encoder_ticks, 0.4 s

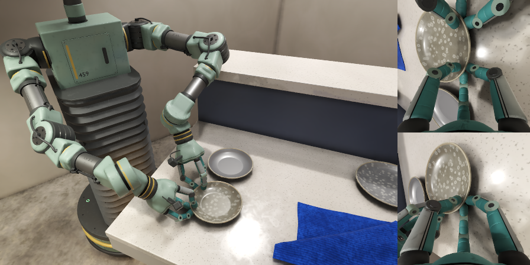R joints 64 2 -51 42 -124 75 -73, 678 64 22, 18 65 -74, -20 -71 -67, 9, tips 0 -13 147, 10 6 147, -10 6 147. L joints 92 26 -119 97 -147 68 -47, 619 139 21, 53 2 -85, -39 -88 -27, 10, tips 0 13 147, 12 -7 148, -10 -6 147. Torso joints 309. Camera 1131 -165 653, -70 42 -58, 53 85 -3
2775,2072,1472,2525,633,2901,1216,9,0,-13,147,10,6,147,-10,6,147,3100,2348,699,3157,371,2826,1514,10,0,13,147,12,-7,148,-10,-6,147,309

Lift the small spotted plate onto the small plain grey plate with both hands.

2775,2072,1472,2524,633,2901,1216,0,0,-4,142,-4,-2,139,4,-2,139,3100,2348,698,3156,371,2826,1514,0,0,5,147,13,-7,147,-3,-2,146,309
